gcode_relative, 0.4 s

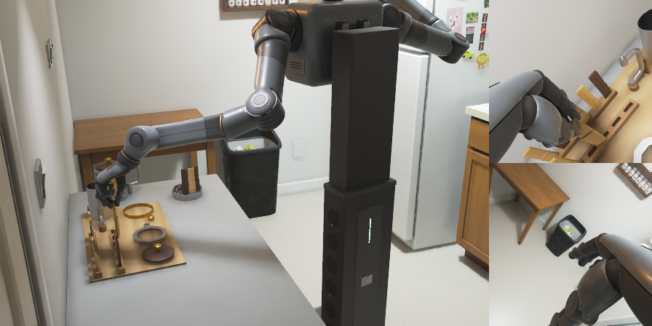R 373 -478 1342, 0 0 -100, 100 0 0, 96, tips 17 -13 122, 29 106 123, 6 107 125, -18 107 121. L 118 737 986, 0 1 -100, -47 -89 0, 0, tips 17 -39 124, 24 -55 125, 6 -55 124, -13 -42 57. Base. Camera -1295 1072 1603, 82 -45 -34, -49 -87 -3

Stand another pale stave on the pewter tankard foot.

T2 G91 G1 X53.2 Y-25.4 Z2.2 A0.1 B0.1 C-27.5 S0.0
